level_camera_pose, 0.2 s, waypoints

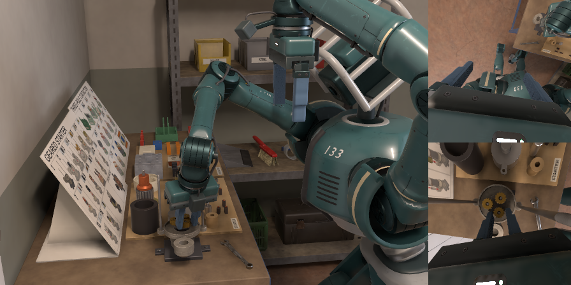R -69 533 1021, -15 93 33, 91 -1 42, 27. L 127 208 825, 0 100 0, -14 0 99, 110. Base. Camera 625, 0 32 95, 100 1 0
R483633505485593533591499542027 L532552456500600500486500599110 B500500500

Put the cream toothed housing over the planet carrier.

R483628505 B499500500
